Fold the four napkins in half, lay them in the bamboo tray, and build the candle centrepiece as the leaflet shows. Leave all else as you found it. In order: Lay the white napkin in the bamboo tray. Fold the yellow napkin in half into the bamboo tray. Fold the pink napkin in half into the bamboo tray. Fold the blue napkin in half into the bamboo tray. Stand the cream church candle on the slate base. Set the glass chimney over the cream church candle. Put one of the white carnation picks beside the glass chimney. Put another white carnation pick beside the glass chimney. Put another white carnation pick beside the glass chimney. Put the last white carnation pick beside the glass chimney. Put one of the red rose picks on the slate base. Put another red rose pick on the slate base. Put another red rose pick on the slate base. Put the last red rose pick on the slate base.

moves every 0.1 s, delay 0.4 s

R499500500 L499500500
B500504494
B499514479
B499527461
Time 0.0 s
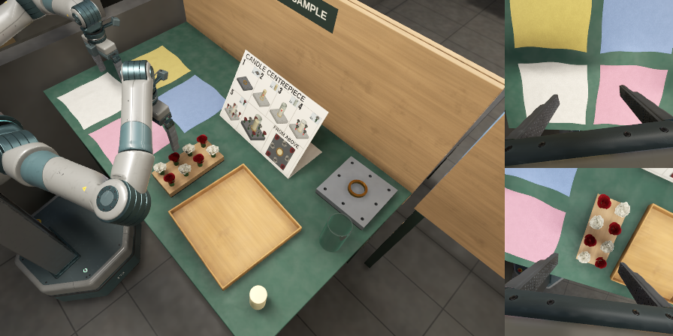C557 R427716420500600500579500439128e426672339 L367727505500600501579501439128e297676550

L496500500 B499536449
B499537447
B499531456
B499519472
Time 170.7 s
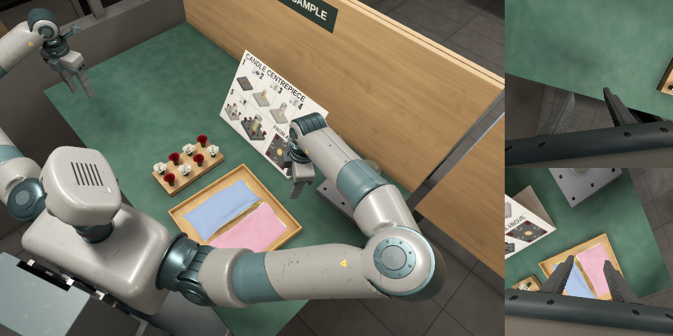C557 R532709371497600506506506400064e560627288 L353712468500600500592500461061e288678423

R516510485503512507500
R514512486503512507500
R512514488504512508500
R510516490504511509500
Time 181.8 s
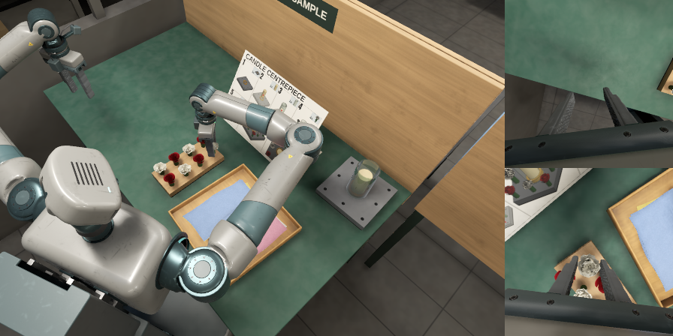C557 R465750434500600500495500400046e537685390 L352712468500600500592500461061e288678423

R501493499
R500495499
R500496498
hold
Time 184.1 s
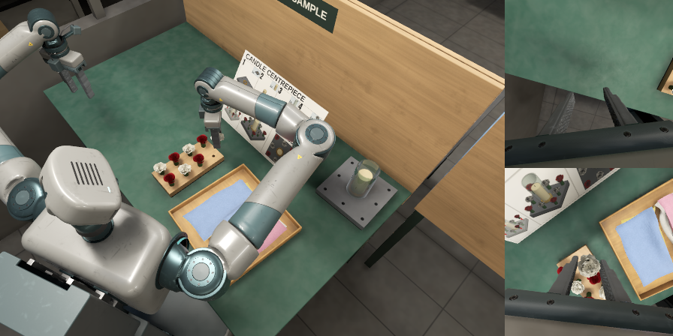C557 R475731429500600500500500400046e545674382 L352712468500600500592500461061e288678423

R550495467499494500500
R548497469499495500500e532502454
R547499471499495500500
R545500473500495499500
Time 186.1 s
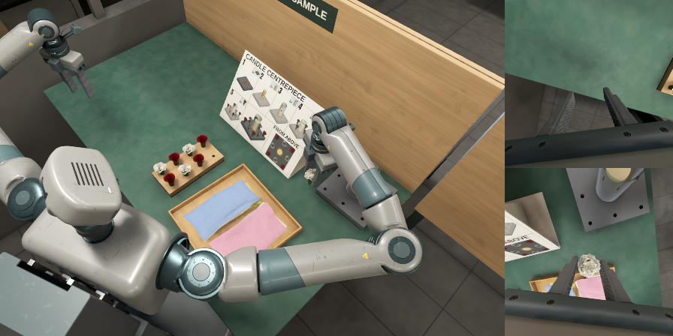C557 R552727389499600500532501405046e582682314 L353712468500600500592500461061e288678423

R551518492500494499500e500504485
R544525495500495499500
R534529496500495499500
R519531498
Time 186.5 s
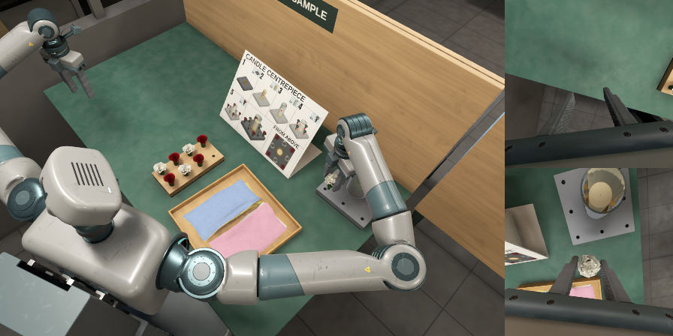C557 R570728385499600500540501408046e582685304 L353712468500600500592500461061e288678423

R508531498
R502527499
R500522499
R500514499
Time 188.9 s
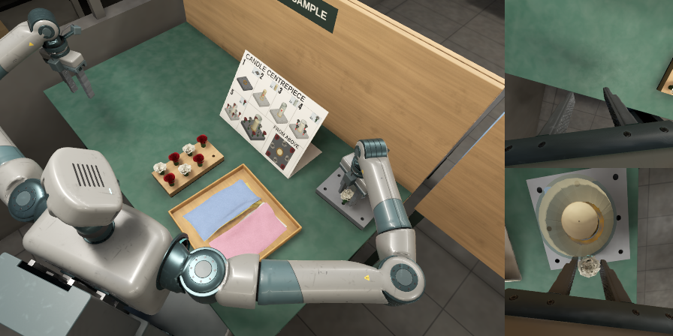C557 R583750383500600500545500411046e582691299 L353712468500600500592500461061e288678423

R500508499
R500507499
R499507499
R499506499
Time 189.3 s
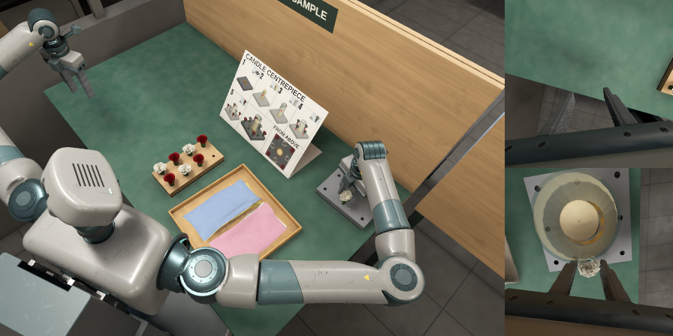C557 R583753383500600500545500411046e582692299 L353712468500600500592500461061e288678423

R499506499
R500505500
R500500499
hold
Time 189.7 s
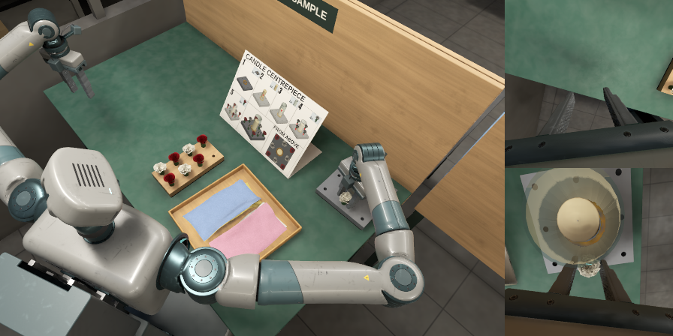C557 R583755383500600500545500411046e582693299 L353712468500600500592500461061e288678423

hold
hold
hold
hold
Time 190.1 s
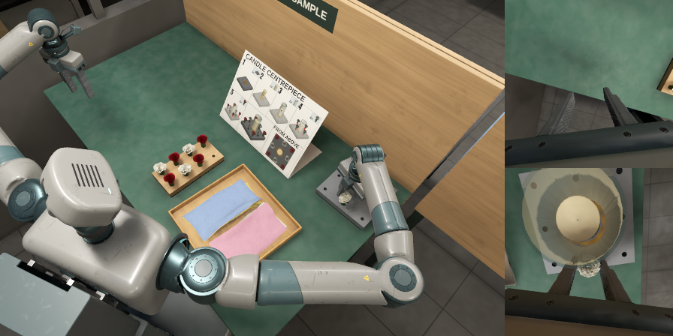C557 R583756383500600500545500411046e582693299 L352712468500600500592500461061e288678423

R499501500
R499502500
R499504500
R500506499
R500507499
hold
R500506499
hold
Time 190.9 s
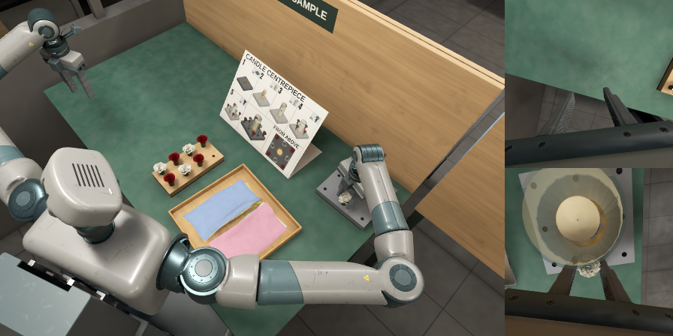C557 R583756383500600500545500411046e582693299 L353712468500600500592500461061e288678423

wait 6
R500501499
R500502499
R499501500
hold
R499500500
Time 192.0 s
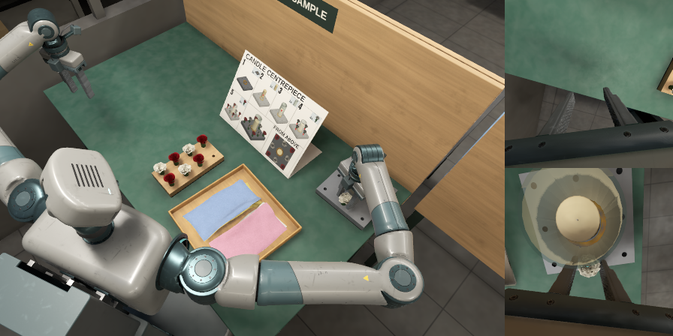C557 R583756383500600500545500411046e582693298 L352712468500600500592500461061e288678423

R500499499
R500499499
hold
hold
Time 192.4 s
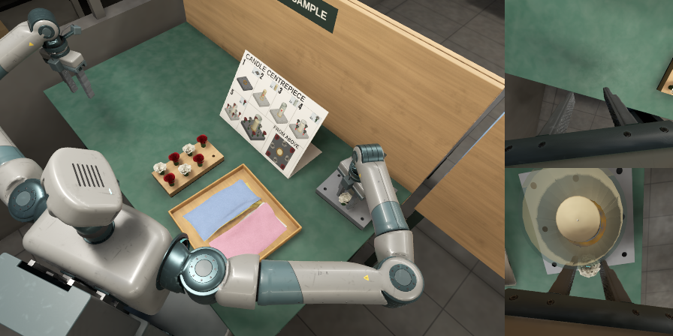C557 R583756383500600500545500411046e582693299 L353712468500600500592500461061e288678423

hold
hold
R499502499
R499506499
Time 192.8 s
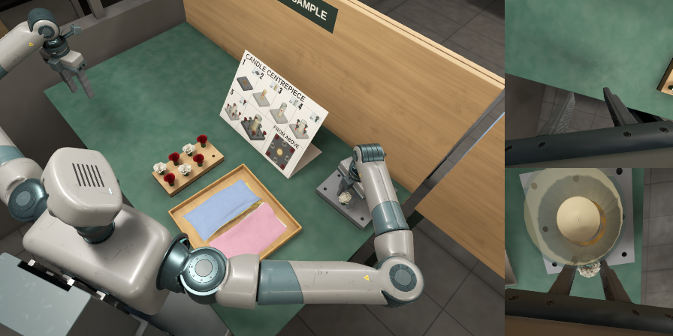C557 R583756383500600500545500411046e582693299 L353712468500600500592500461061e288678423

R500509499
R500511499
R500512499500499501500
hold
R500512499
hold
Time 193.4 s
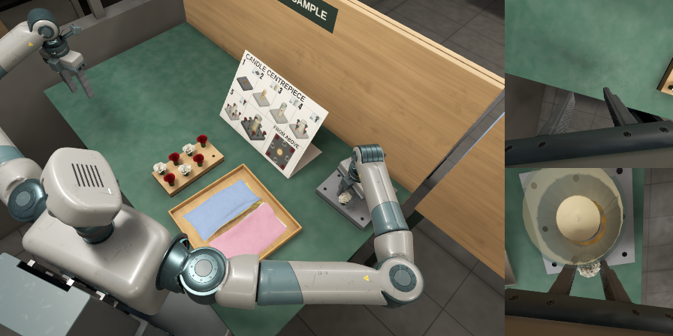C557 R583756383500600501545500411046e582693298 L352712468500600500592500461061e288678423

hold
R500511499500500500500
R500511499
hold
R500511499
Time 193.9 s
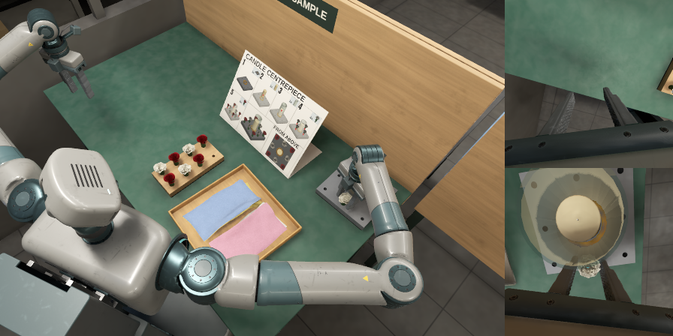C557 R583757383500600500546500411046e582693298 L352712468500600500592500461061e288678423

R500512499
hold
hold
hold
R500503499
R500504499500500501514
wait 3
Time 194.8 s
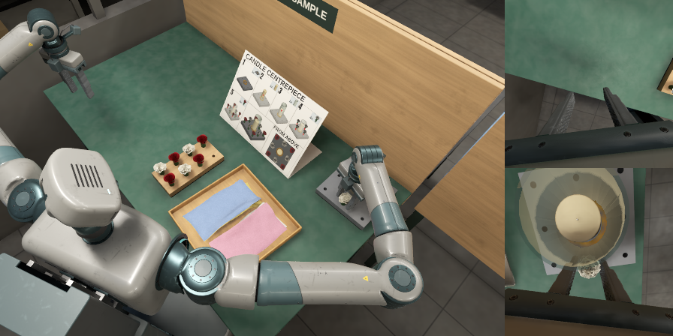C557 R583757383500600501545500411046e582693298 L352712468500600500592500461061e288678423

hold
hold
R499494500
R499486499
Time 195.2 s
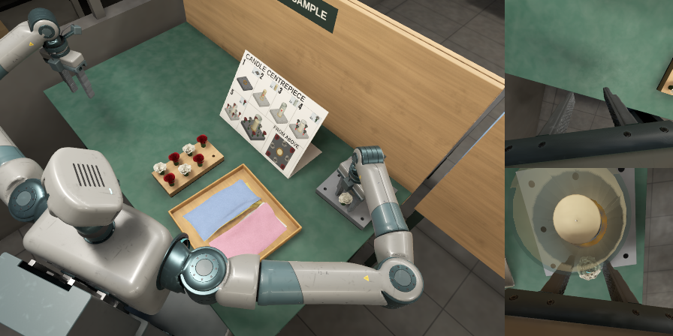C557 R583758383500600500545501411060e582693298 L353712468500600500592500461061e288678423

R499476500
R500469499
R500464499
R498461500
R490463501499502500500
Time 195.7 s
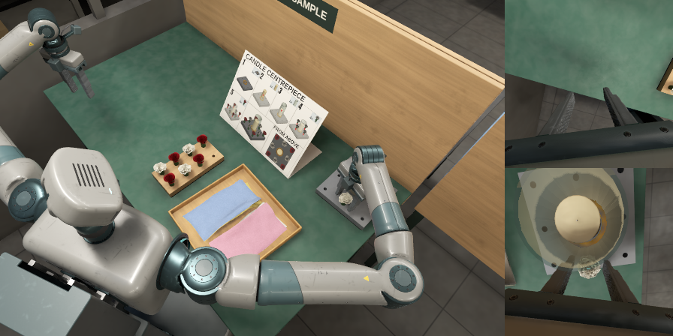C557 R583755384500600501545501411060e582692298 L353712468500600500592500461061e288678423

R480467502499504499500
R466472505499505499500
R454477507500505500500
R448483509500505500500e499489520
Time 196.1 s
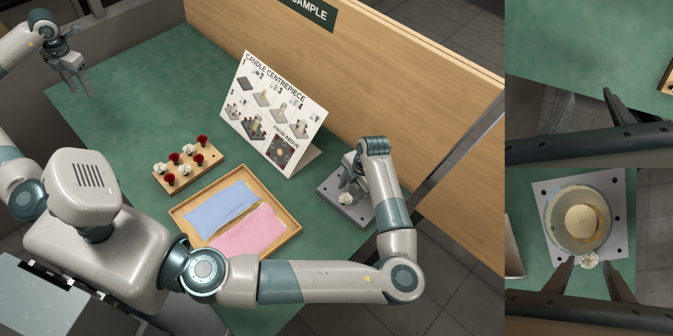C557 R583745383500600501545501411060e582690299 L353712468500600500592500461061e288678423

R448489510500505500500
R450494512500506500500
R452497513500506501500
R453499515500506501500
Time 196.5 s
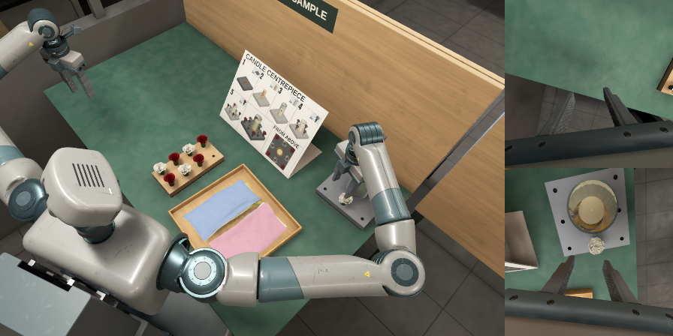C557 R571733386500600500540500408060e582687305 L353712468500600500592500461061e288678423

R453499516500506501500
R453499517500506501500
R453499518500506501500e492491538
R453500518500506500500
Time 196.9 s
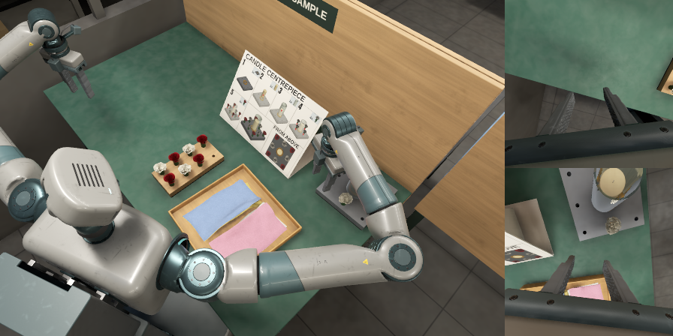C557 R554731390501600500534500406060e582684314 L353712468500600500592500461061e288678423

R452500519500506500500
R452500519500506500500
R452500519500506501500
R453500519501506501500
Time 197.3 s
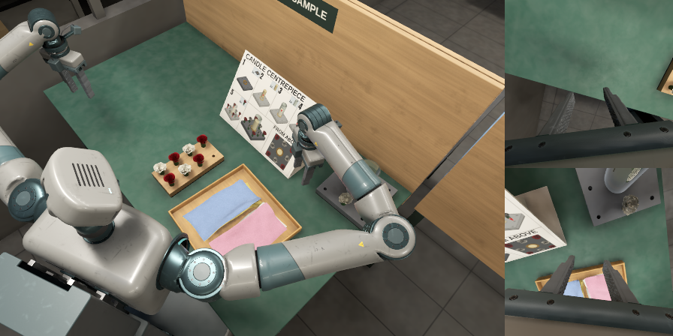C557 R538730396500600500527500404060e579682327 L353712468500600500592500461061e288678423

R453500519501506501500
R453501519501506500500e479492543
R452501518500506500500e477490543
R452501517500505500500
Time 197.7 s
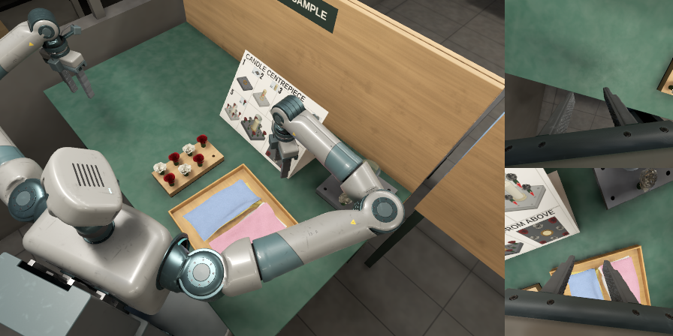C557 R522730403501600499520499402060e574680341 L352712468500600500592500461061e288678423

R452501517500505501500
R452502516500504501500
R452503516500504501500
R452503516501504500500
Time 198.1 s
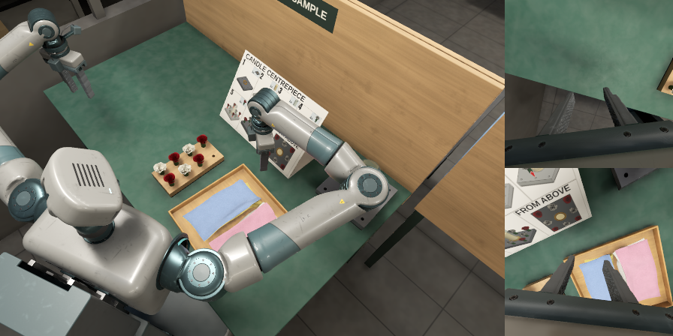C557 R508730409501600500514500401060e569678352 L352712468500600500592500461061e288678423

R451504516501504500500
R452504515501504500500
R452505515500504500500e464496535
R454506516500504500500e465497532
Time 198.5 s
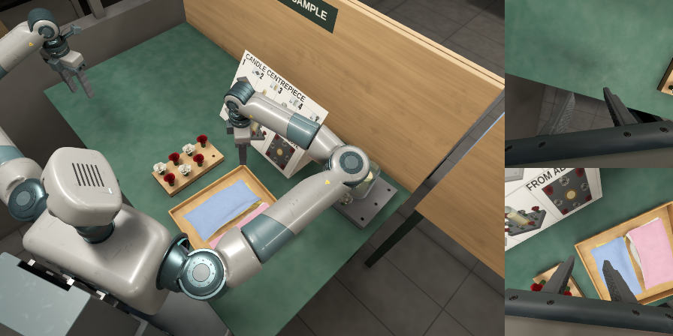C557 R490731415500600499508499400060e557675370 L352712468500600500592500461061e288678423

R454506517501504501500e464497530
R455507518501504501500
R456508519501504501500
R454513522
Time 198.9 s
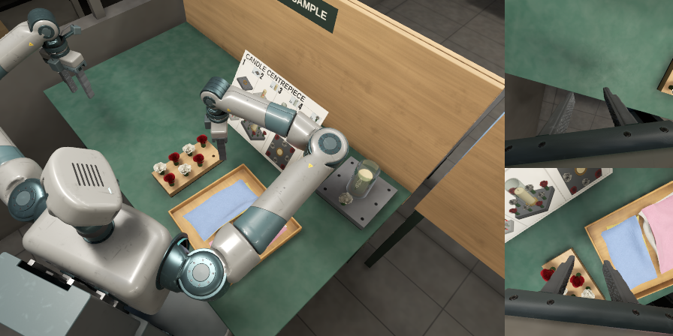C557 R473732421501600499503499400060e545674382 L352712468500600500592500461061e288678423

R453518523501503500500
R457524522
R465527518501502500500
R479529511
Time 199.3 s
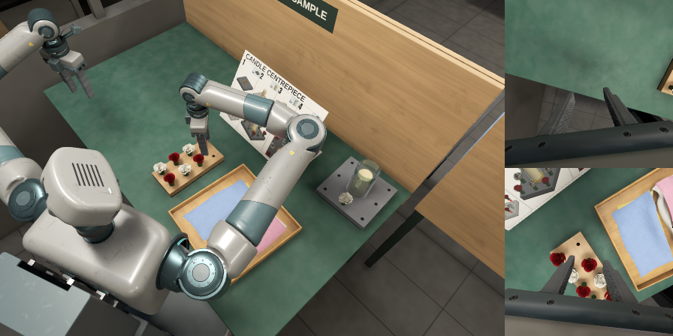C557 R458734427500600499498499400060e532674392 L352712468500600500592500461061e288678423

R490529505501501501500
R498526501
R500522499
R500514499500500500500
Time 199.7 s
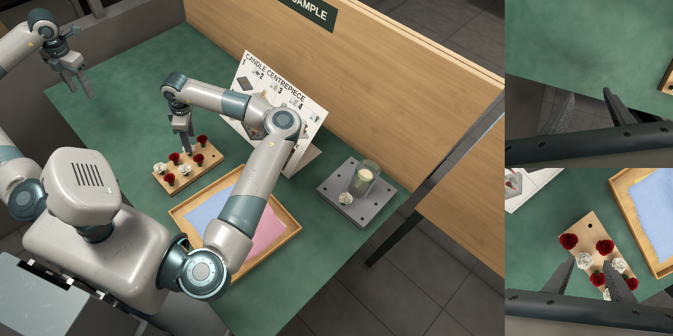C557 R444742435501600499496499400060e519679399 L352712468500600500592500461061e288678423

R500507499
hold
hold
hold
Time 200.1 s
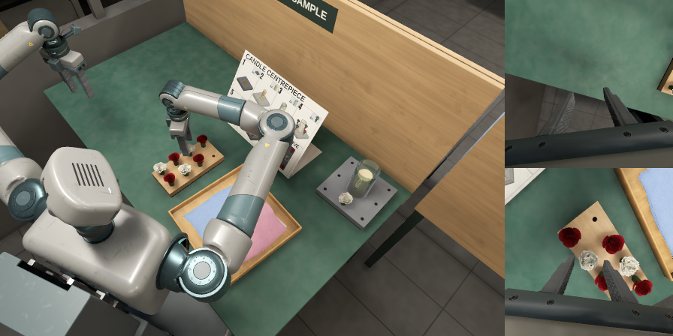C557 R442751436500600500495500400060e519684400 L352712468500600500592500461061e288678423

hold
hold
R501500498
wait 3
R501505499
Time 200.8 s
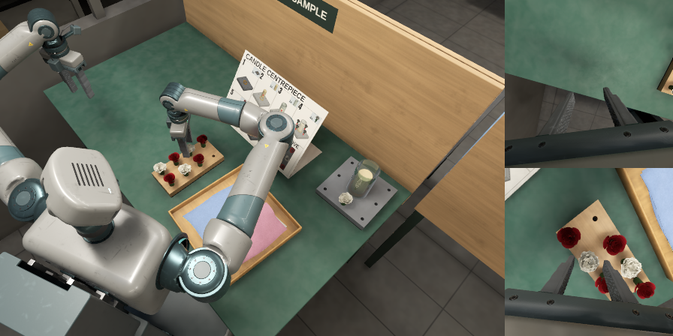C557 R442752436500600500495500400060e519684400 L352712468500600500592500461061e288678423

R501509499
R501513499
R501513499501501501500
R501510499
hold
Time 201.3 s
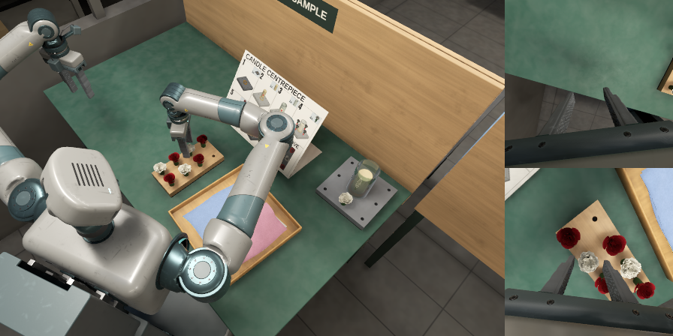C557 R443753436500600500495500400060e519685400 L352712468500600500592500461061e288678423

R501502499500500500500
R500500499
R500500499
hold
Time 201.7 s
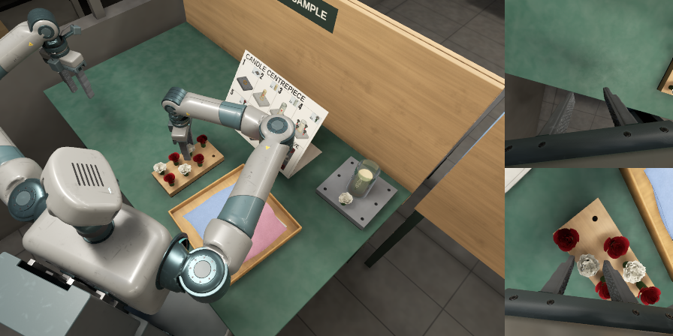C557 R443756436500600500494500400060e520687400 L352712468500600500592500461061e288678423

R501500499500500500497
hold
R500500499500500500497
hold
